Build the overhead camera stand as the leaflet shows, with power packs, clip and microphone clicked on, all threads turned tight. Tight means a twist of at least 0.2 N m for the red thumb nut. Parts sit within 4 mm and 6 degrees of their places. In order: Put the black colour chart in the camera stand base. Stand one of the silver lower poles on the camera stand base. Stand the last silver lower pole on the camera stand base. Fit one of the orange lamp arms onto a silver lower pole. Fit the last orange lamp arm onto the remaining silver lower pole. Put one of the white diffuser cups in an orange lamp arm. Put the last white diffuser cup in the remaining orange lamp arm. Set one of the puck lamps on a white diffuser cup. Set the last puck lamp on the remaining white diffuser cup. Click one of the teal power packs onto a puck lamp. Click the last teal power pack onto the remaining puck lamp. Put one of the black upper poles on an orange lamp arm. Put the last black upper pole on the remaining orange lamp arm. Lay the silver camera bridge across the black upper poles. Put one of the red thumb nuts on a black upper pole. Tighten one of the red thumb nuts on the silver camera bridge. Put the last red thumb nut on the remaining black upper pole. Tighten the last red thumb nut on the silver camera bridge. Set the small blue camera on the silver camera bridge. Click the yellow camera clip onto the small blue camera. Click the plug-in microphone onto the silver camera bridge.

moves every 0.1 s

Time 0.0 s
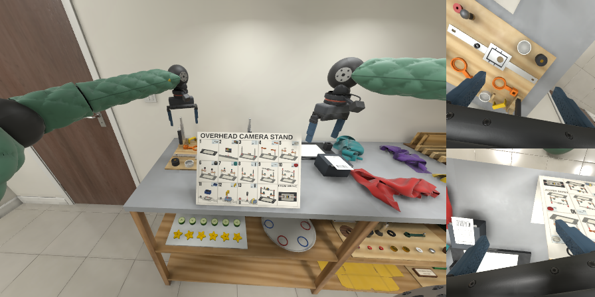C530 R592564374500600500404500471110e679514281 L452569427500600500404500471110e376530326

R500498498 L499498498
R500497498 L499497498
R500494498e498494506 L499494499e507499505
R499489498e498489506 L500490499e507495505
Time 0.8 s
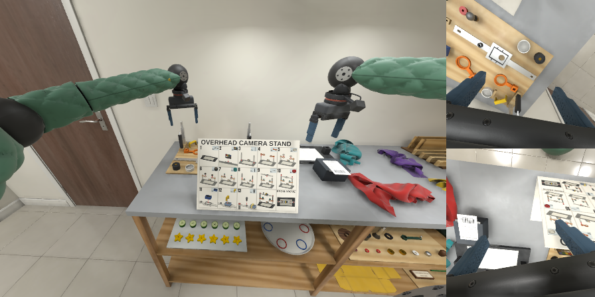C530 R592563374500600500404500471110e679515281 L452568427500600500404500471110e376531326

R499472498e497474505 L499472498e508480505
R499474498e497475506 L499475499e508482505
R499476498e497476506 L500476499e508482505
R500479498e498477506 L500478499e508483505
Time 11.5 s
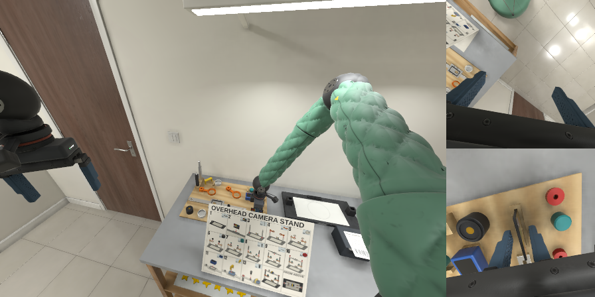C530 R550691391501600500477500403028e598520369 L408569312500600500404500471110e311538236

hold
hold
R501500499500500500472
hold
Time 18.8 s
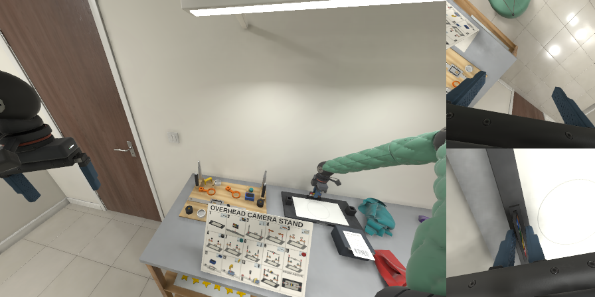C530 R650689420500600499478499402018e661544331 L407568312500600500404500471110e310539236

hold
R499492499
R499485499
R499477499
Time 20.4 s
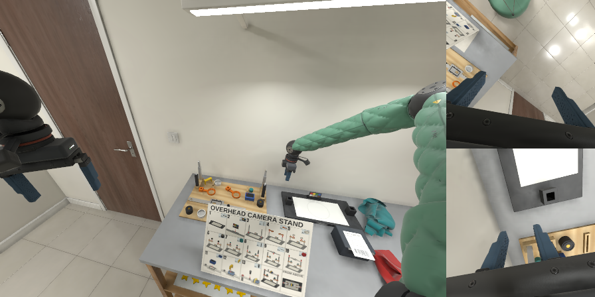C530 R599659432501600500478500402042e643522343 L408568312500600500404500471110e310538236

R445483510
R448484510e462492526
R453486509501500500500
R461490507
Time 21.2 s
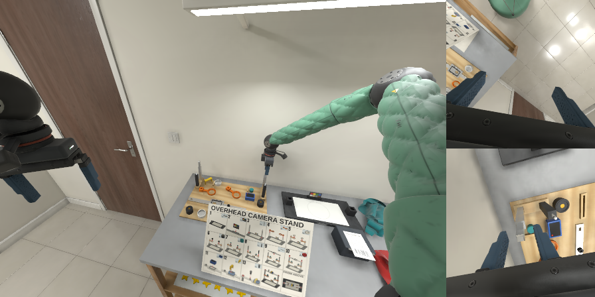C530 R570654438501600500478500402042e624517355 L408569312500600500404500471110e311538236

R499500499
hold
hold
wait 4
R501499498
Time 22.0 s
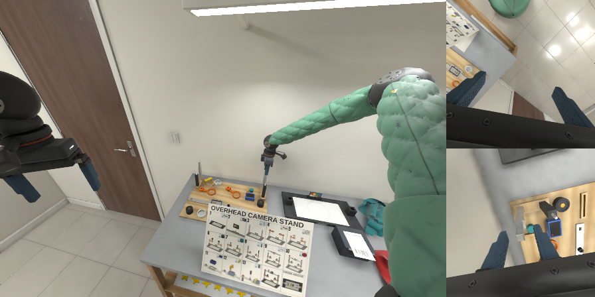C530 R570655438501600500478500402042e624517356 L408569312500600500404500471110e310538236

hold
hold
R500498499
R500499499
R500504499
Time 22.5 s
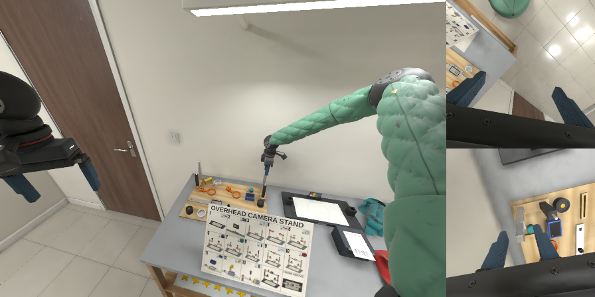C530 R570655438501600500478500402042e624517356 L408569312500600500404500471110e310538236

R500511499
R500520499
R500524499500500501500
R500522499e487519513
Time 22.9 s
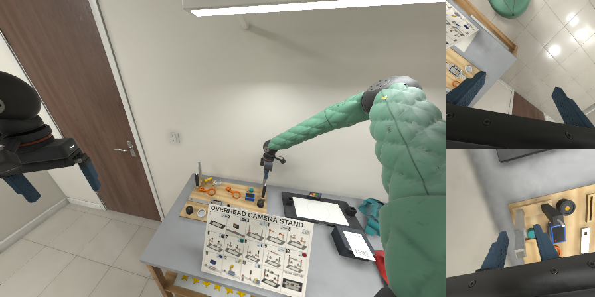C530 R570664438500600500478500402042e623522358 L408569312500600500404500471110e310538236

R500518499e487516512
R499511499e489513510
R500506498e493511507
R500502498e494510506
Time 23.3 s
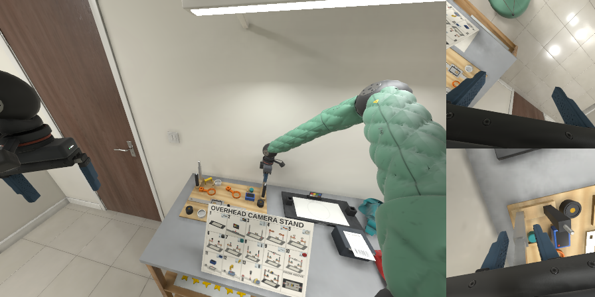C530 R570669437500600500478500402042e620525360 L408568312500600500404500471110e310538236

R501501498
hold
hold
R500498499500500500460
R500498499500500500460
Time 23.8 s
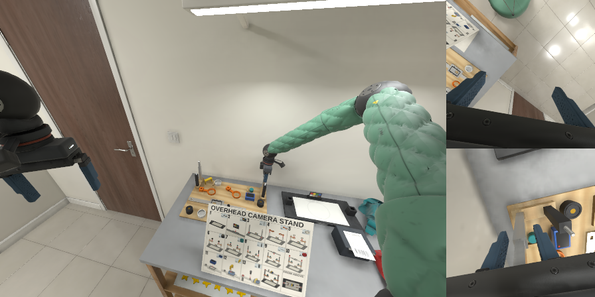C530 R570669438500600500478500402042e621525360 L408568312500600500404500471110e310538236

R500498499500500500460
hold
R500498499500500500479
hold
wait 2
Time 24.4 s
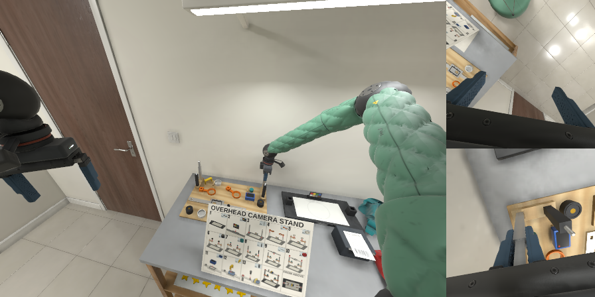C530 R570669438500600500478499402018e621525360 L408568312500600500404500471110e310538236

R500492498
R500485498
R502479498
R506477496
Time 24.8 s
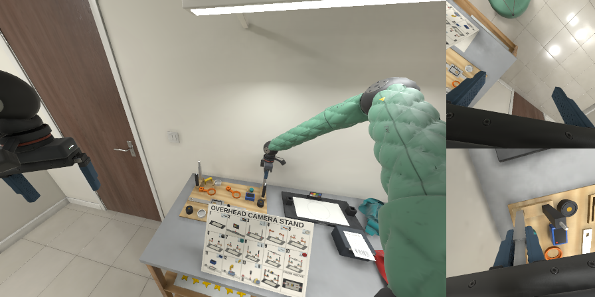C530 R571664437499600500478500402018e622523358 L408568312500600500404500471110e310538236

R517479492500500499500
R529481488
R540486483e526497482
R548488480e531499478
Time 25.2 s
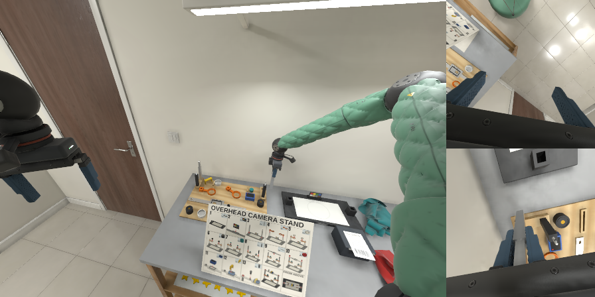C530 R584657432500600500478500402018e633519351 L408569312500600500404500471110e311538236

R551491479e532502476
R551492479e532505475
R551493479e532506473
R549494478e530506473
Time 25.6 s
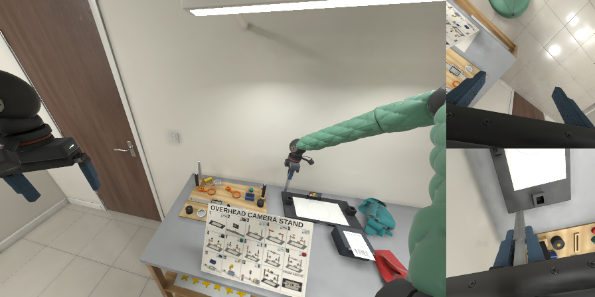C530 R605655424500600500478500402018e648519337 L408568312500600500404500471110e310538236

R551494478e530509472
R549493479e529510471
R550494479e528512470
R551494478e527513468
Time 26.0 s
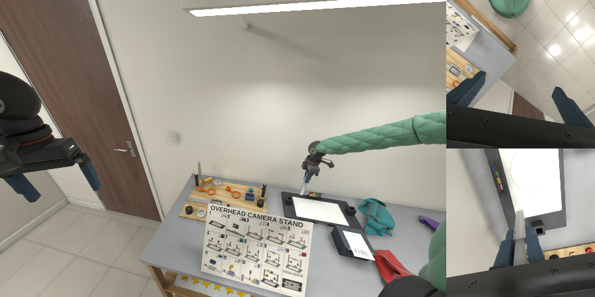C530 R627654416500600500478500402018e664523321 L408569312500600500404500471110e310539236

R550494478e523511470
R550494478e513496477
R551493478e508490481
R550492479e508492480
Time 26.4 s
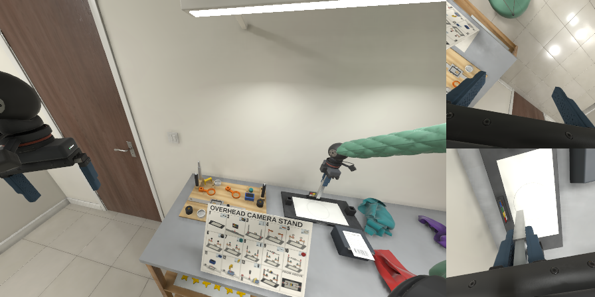C530 R648652407500600500478500402018e672523308 L407569313500600500404500471110e309539236

R550494478e509497480
R550494479e507495482
R551495478500500500500e505494485
R549496478e506499486
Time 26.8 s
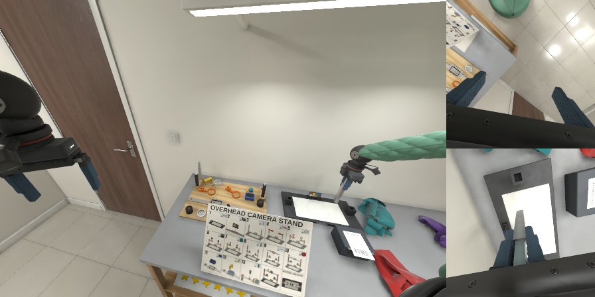C530 R669651399499600500478500402018e675519298 L407568313500600500404500471110e309539237

R545497481e508505485
R538499483
R530501486
R523503489
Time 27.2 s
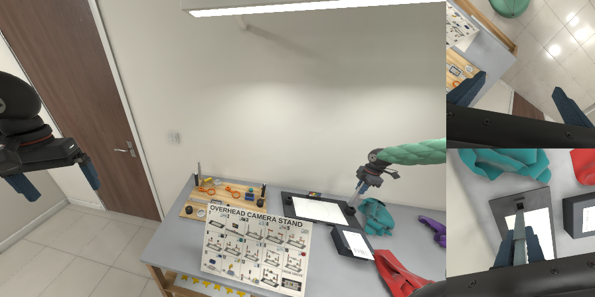C530 R684652393499600500478500402018e677518292 L407568313500600500404500471110e309539237

R512504494
R504505496
R500502498
hold
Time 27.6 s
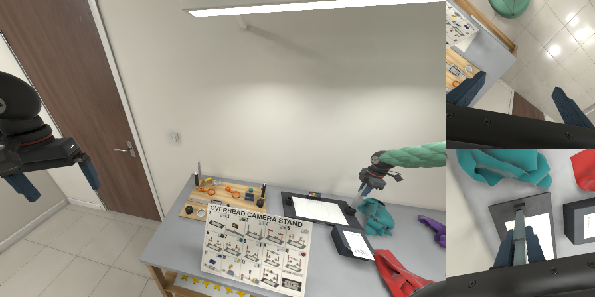C530 R687654392500600500478500402018e678520292 L407569313500600500404500471110e309539237

hold
hold
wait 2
R498497499
hold
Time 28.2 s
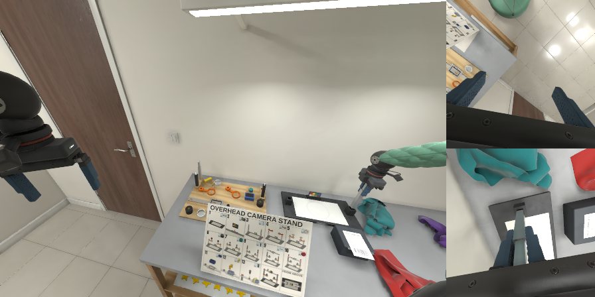C530 R687654392500600500478500402018e678520292 L407568313500600500404500471110e309539237

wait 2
R499498498
R499500498
R500501498
R500501499
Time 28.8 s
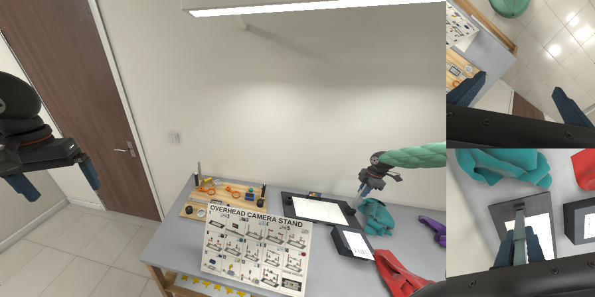C530 R687655392500600500478500402018e678520292 L407568313500600500404500471110e309539237

R500500499
R499500499
R499500498
R499500498
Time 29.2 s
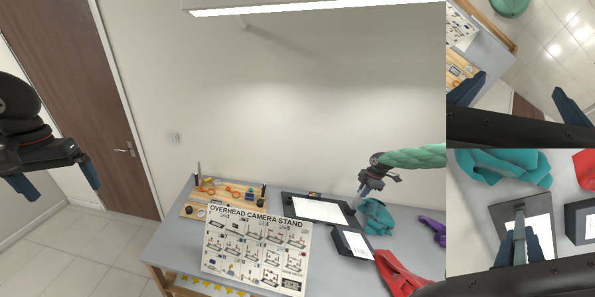C530 R687656392500600500478500402018e678521292 L407568313500600500404500471110e309539237

R500500498
R500500499
R499501499
R499503498
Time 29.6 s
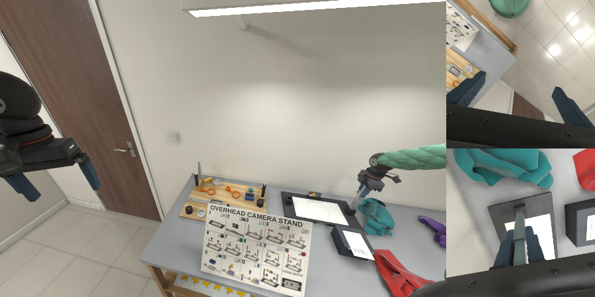C530 R687657392500600500478500402018e678522292 L407568313500600500404500471110e309539237

R499504498
R499504498
R499503499
R499504498
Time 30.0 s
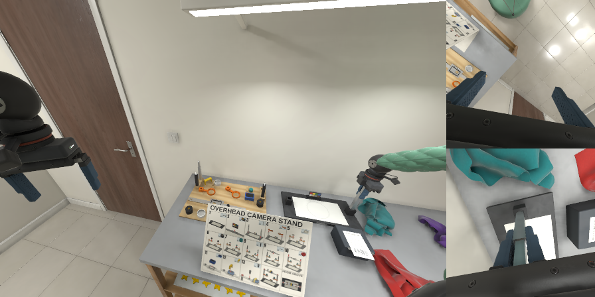C530 R687660392500600500478500402018e679524293 L407568313500600500404500471110e309539237

R499504498
R499504498
R499503499
R499503499
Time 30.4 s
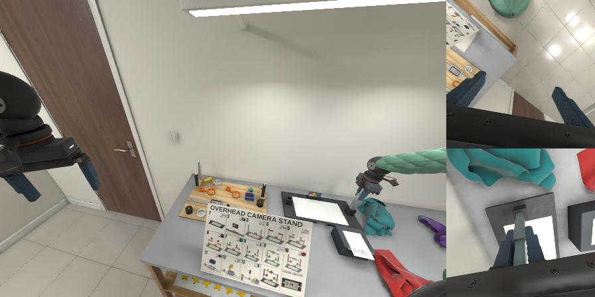C530 R687662392500600500478500402018e679527293 L407568313500600500404500471110e309539237

R499503498
R499504498
R499503498e501511505
R499503499
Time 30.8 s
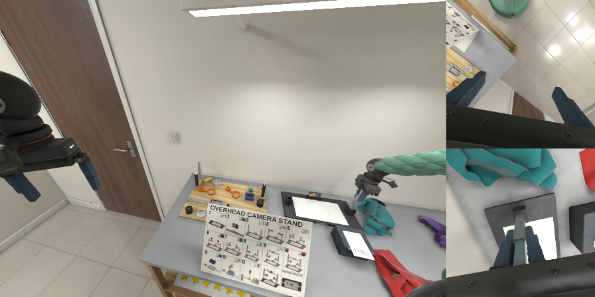C530 R687665392500600500478500402018e680528294 L407568313500600500404500471110e309539237

R499503499
R499504498
R500503498
R500501498
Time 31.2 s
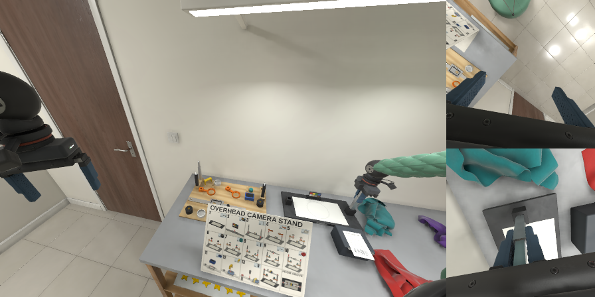C530 R687667392500600500478500402018e680530294 L407569313500600500404500471110e309539237

R499499499
hold
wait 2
R499499498500500500515
hold
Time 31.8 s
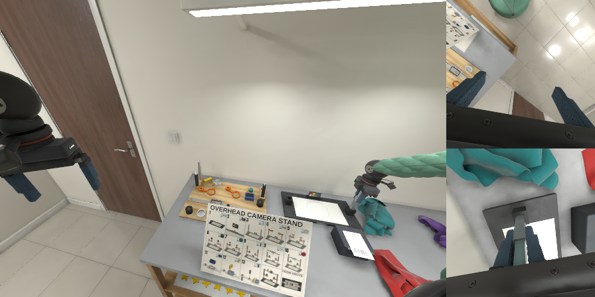C530 R687667392500600500478500402018e680531294 L407569313500600500404500471110e309539237

hold
hold
hold
hold
R500494498
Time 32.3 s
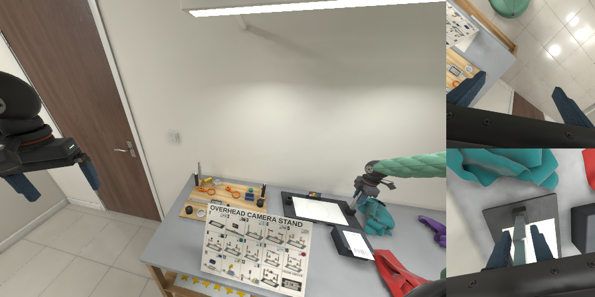C530 R687667392500600500478500402033e680531294 L407568313500600500404500471110e309539237

R500487498
R499476499
R498465499
R498460498e494476497
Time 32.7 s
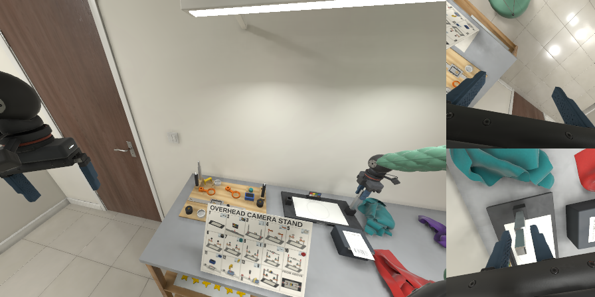C530 R686657392500600500478500402033e679524293 L407568313500600500404500471110e309539236

R499460498
R495467500
R488475503
R488484503
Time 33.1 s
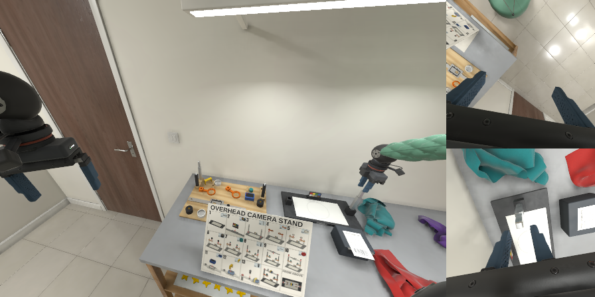C530 R684645393500600500478500402033e677514291 L407568313500600500404500471110e309539237

R493492501e504509498
Re508517494
Re510521492
Re509520493
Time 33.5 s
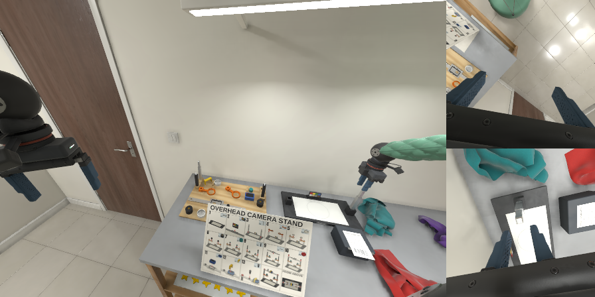C530 R683644393500600500478500402033e679517287 L407568313500600500404500471110e309539237

Re509521494
Re508521495
Re508522495
Re507521496
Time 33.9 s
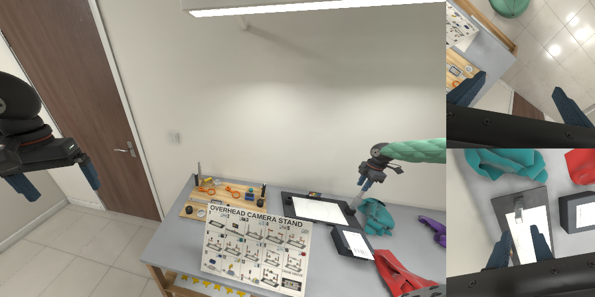C530 R683644393500600500478500402033e682523284 L407569313500600500404500471110e309539237

Re507521496
Re506520497
Re506521497
Re506522496
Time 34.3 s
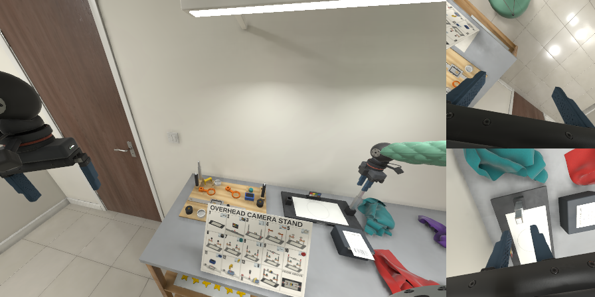C530 R683644393500600500478500402033e684528281 L407569313500600500404500471110e309539237

Re505520498
Re504517498
Re504518498
hold
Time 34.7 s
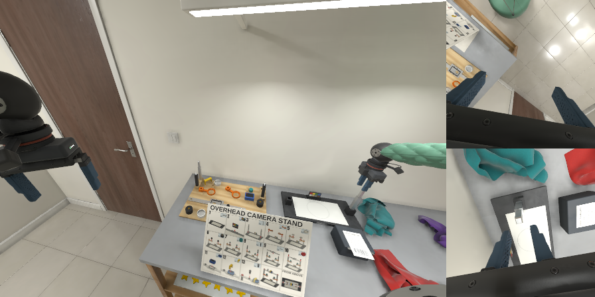C530 R683644393500600500478500402033e686533278 L407568313500600500404500471110e309539237

Re503517500
Re503517500
Re503517500
Re503516499
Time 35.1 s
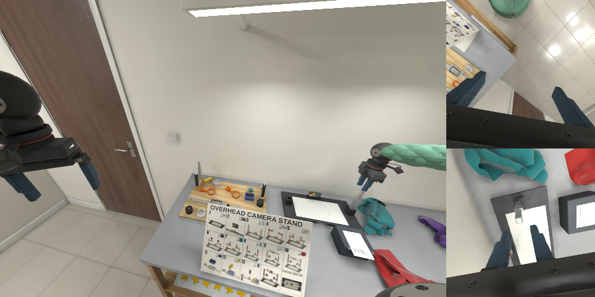C530 R683644393500600500478500402033e687538277 L407569313500600500404500471110e309539237

hold
Re502516501
hold
Re501514502
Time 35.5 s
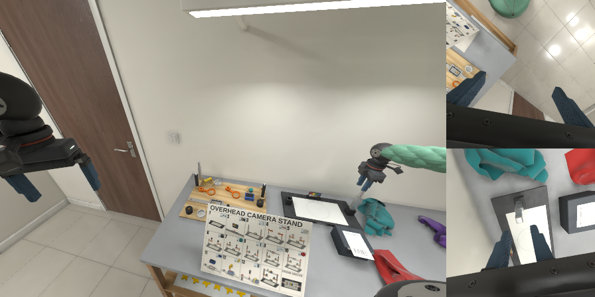C530 R683644393500600500478500402033e688542275 L407569313500600500404500471110e309539237

Re501513502
Re501513502
Re501512502
R491497501500501500509
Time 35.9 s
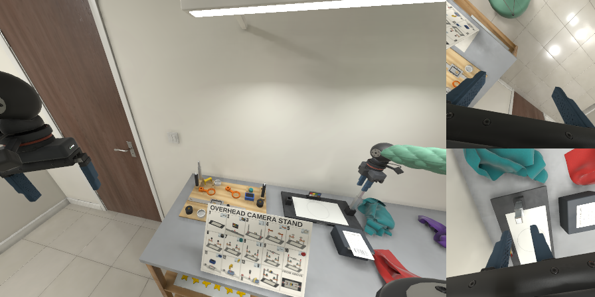C530 R683644393500600500478500402033e688545274 L407569313500600500404500471110e309539237

R472493508501502500500
R455492513500504500500
R447493515500506500500
R446495515500507500500
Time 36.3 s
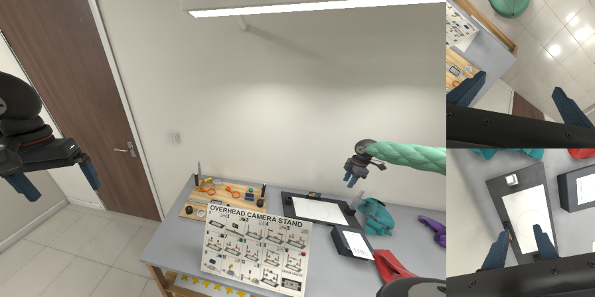C530 R664642399500600500471500404042e688549279 L407569313500600500404500471110e309539237

R445497515500509500500
R446497515500511500500
R447498515500512500500
R446498515500512500500
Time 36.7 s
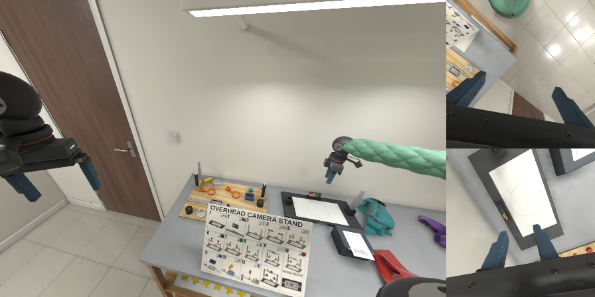C530 R642642406500600500456500410042e685557288 L407569313500600500404500471110e309539237

R445499516500512500500
R445499516501512500500
R445499515501512500500
R446498515500512500500e481525538
